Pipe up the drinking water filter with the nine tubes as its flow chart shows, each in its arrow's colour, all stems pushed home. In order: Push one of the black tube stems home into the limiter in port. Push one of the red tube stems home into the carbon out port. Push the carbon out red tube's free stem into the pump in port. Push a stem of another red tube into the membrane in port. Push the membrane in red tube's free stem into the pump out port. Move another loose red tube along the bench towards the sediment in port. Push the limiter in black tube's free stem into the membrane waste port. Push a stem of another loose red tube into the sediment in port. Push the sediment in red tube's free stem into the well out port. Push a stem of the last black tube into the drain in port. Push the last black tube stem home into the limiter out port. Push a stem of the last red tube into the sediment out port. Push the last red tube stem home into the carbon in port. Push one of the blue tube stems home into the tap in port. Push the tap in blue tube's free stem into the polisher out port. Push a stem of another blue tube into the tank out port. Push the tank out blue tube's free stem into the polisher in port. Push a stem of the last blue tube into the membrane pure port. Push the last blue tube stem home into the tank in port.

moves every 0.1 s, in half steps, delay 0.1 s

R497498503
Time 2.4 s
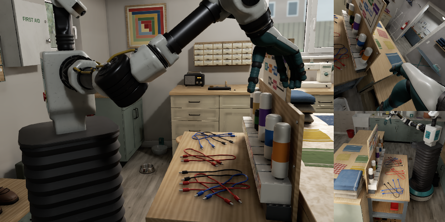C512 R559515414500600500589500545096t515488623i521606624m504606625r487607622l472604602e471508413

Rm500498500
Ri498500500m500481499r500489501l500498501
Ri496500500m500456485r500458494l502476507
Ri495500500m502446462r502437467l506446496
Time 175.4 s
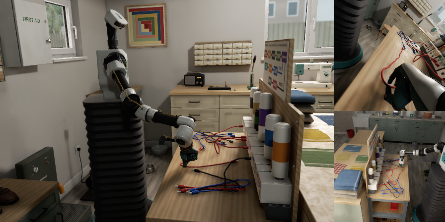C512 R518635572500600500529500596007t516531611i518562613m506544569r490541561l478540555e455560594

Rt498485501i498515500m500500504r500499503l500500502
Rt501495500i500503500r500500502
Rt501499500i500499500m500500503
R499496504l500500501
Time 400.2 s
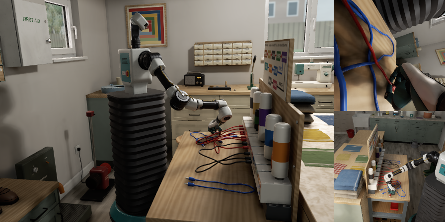C512 R579639710529586541420499560000t517538606i519556607m506543573r490540565l479539558e515568661

Rr500501498
Rt502509495i502491496m500500498
Ri502490496r500500498l500500499
Rt501510495i502490495
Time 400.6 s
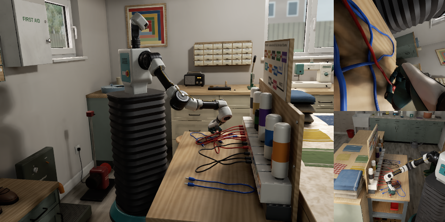C512 R579639710529586541420499560000t517539606i519555607m506543570r490541562l479540556e515568661

Rt501511494i501489495m500500499
R498498499i501489494
R498482499t501512493l500500499
R501462498500504500500i499489494m500500499r500501499
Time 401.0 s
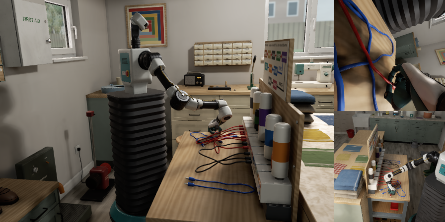C512 R579639711529586541420499560000t519539605i522554607m506543569r490541561l479540555e515568661

R513442500500516497500t501513493i500488494
R523440498498532496500i500487493m500501498r499501498l500501499
R534450497497548495500t501512493i502488493m500500497r499501497l500501498
R542462497498560493500t502515491i503486491m500500497
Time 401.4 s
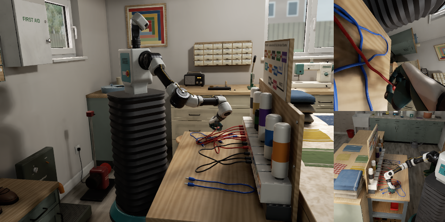C512 R582631710534586537426500568000t517539606i519555607m506544567r490542560l478540554e514561654

R548472496498566493500t502513492i502487492m500500497r500501498l500501498
R549478495497568492500t502515491i502486491m500501498r500501498
R549480495495566493500t502516490i503485490
R548480496494566495500t502517490i503484490
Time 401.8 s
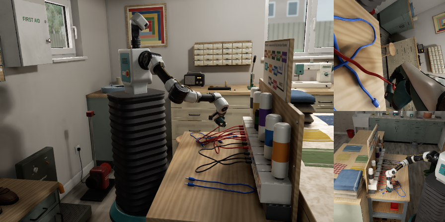C512 R591625708549585518459504591000t518539605i519555607m506544564r490543557l478542552e512554646

R547480498494564495500t502517489
R545482496494562495500i503483489m500500501r500500501
R539484497494554495500t502518489r500499501l501499501
R534488497494546495500t503519488
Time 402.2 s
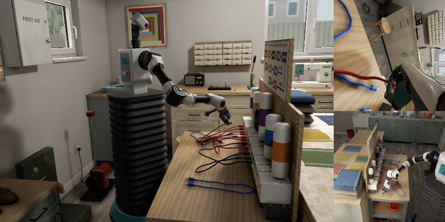C512 R600622706553584493500508600000t518539605i519555607m506545563r490543556l478542552e508560648

R525490498494536498500i504482488m500500501
R520492498496528499500t503520487
R511494499i504481487
R503498500498508499500t502517490i503484490m500500499r500501499l500501499
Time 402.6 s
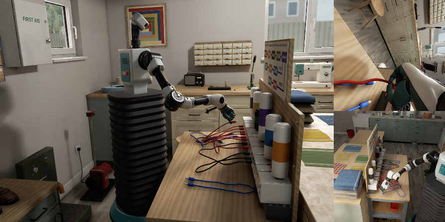C512 R606620704551583478525510596000t518539605i519554607m506545565r490542557l478541552e506568656

Rt502513493i503488493m500501498r500501498
R499498502t502512494i502488494l500501499
hold
Rt502512493
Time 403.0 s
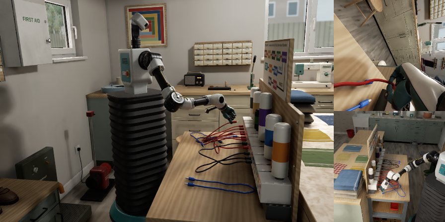C512 R606620704550583476528511595000t517539606i519555607m506545563r490543556l478542551e506569657

Ri502488493
Rt502513493
R497498497
R496498486500506506500
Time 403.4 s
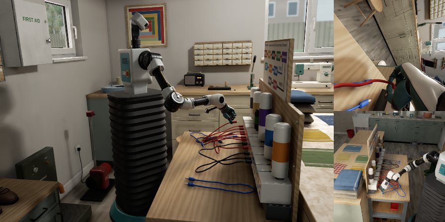C512 R606620704550583476528511595000t518539606i519555607m506546563r490543556l478542551e506569657

R495500472504510511500
R497500463507514514500
R501500462505514512500
R506498468504514511500
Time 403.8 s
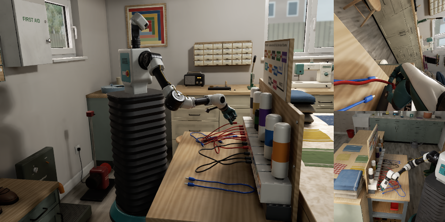C512 R606621700545586475533510594000t518539606i520555607m506546563r490543556l478542551e507565653

R507498480503510508500
R506498490
R501496498
hold
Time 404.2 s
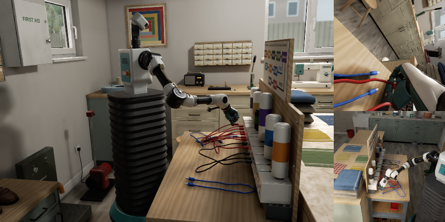C512 R607621695538589475538510592000t518539606i520555607m506546563r490543556l478542551e509562651

hold
R503498500497502500500
R507498501497504500500
R510498501
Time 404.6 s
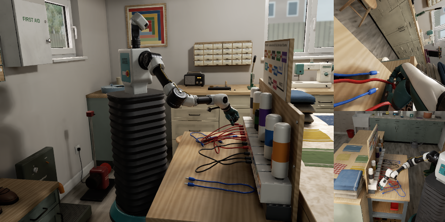C512 R607621694538589474539510592000t518539606i520555607m506546563r490543556l478542551e509562651

R512496502
R511498499
R511496499
R508496499
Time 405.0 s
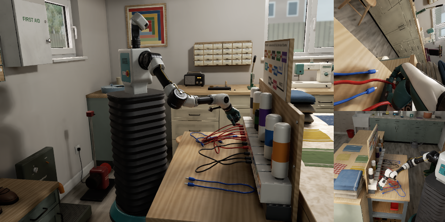C512 R609621694537589473540511591000t518539606i520555607m506546563r490543556l478542551e511564654

R504496501500500500500
Rt502514492i502487492
Rt503517490i503484490
Rt503519488i504482488
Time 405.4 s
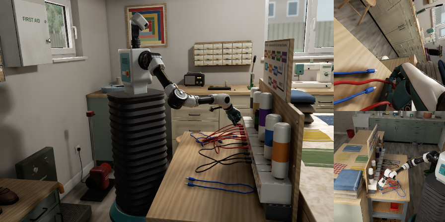C512 R610621694537589473540511591000t518539606i519555607m506546563r490543556l478542551e511564654

Rt504523484i505479485
R504496501500500497500t504525482i505477483
R508496499495496490500t505526481i506477482
R511494499491492479500t504525481
R515494497488490474500
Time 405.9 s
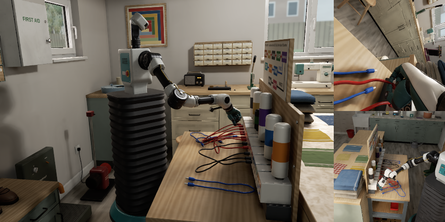C512 R611621694539588473539511591000t518539605i519554607m506545563r490543556l478542551e511564655

R518494497490492475500t504525482
R527492496493494481500
R529492496
R532490496t504523485i505479486
